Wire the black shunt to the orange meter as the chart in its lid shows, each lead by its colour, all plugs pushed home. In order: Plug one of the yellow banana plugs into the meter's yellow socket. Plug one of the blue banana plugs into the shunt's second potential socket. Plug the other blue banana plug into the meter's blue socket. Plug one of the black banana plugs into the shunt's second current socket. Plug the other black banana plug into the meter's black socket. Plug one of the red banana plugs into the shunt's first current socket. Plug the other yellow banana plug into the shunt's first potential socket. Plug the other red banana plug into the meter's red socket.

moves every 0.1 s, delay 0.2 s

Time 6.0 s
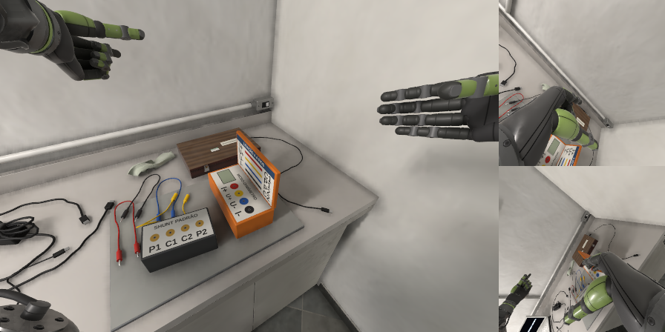C539 R548520307402513515519542589096t515488623i521606624m504606625r487607622l472604602e625565247 L443516354558522578579461452057t515503625i515405627m506456574r490460566l479461559e378525268

L501546507490506500500t500499499i500503500m500500499r500500499l499500500
L501546507490505501500t500498497i500504493m500500501r500500501l500500501
L502545506490504501500t500501493i500499491l500500501e506544521
L502545505490502502500t499494488i500508483r500500501e506535513
L501544504490501503500t501489485i500506491
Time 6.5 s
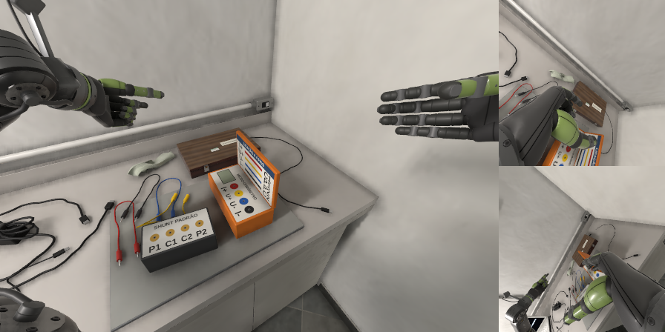C539 R548520307402513515519542589096t515488623i521606624m504606625r487607622l472604602e625565247 L444542358568535564572451451045t515495625i516414624m506457574r490460566l478461560e376552280

L502543503490500504500t501486496i501509498m500500498r500500498l501500499
L502542503491498506500t500499497i500503496m500499500r499500500l501500500e499499500
L501541503491497507500t501495494i501505495r500500501e502503505
L502541502491497508500i501506495m500500501r500500501e508516513
L503541502492497509500t501493495i501507498
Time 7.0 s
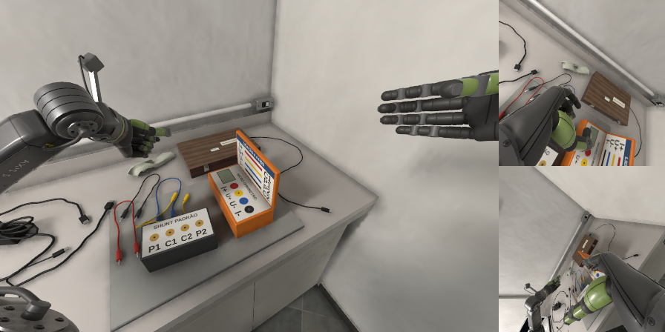C539 R548520307402513515519542589096t515488623i521606624m504606625r487607622l472604602e625565247 L445568361564552556576449460027t516483613i516425611m506456574r490460566l479461559e378563284

L503541502492496511500t501492499
L503540501492495512500t500495500i500505500
L504546501491493517500t499501499i500503499r500500499
L505552500490492522500t499503499i500502500r500500499
L506546500492493521500t500499500r500500501
